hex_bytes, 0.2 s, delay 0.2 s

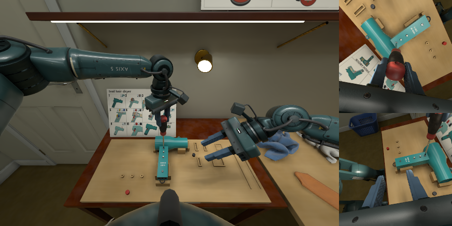R 120 311 211, -77 64 1, 1 0 100, 42. L -27 306 341, 0 100 0, -75 0 -66, 31. Base. Head 0 38. Camera 1290, 0 61 79, 100 0 0

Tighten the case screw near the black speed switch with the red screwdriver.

8008008008008008009D68117FE8017FF808D5FFFF800800800800800
